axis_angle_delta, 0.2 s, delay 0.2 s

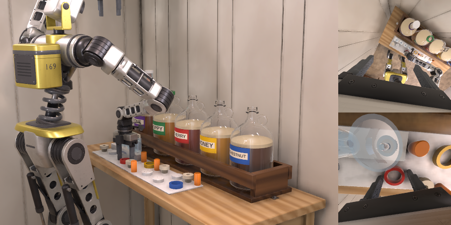R 297 -88 24, -1 0 -100, 0 -100 0, 66. L 427 123 671, 0 0 -100, 0 -100 0, 110. Base. Camera -1051 -1481 589, 75 63 -18, 64 -77 -1

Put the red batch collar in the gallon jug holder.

right position: 0.0 0.0 -0.2; rotation: 0.80 -0.60 -0.02 0.1
left position: 0.0 0.0 0.0
base: 0.0 0.0 0.0
